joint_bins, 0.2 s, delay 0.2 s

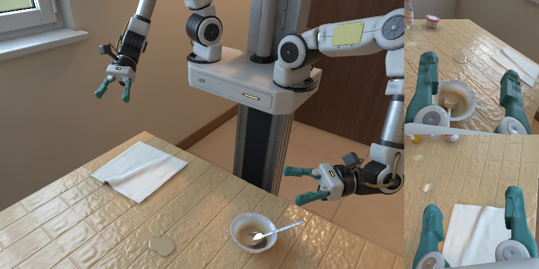R joints 23 12 9 140 -56 -36 -154, 472 -185 1026, 78 32 -54, 37 -93 0, 72. L joints 78 62 25 103 -121 -74 -151, 410 351 951, 67 -74 -7, -74 -67 5, 72. Torso joints 683. Camera 918 493 1403, -66 -52 -55, -62 78 0

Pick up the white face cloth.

100 153 110 126 161 123 110 255 128 128 128 128 128 128 128 255 128
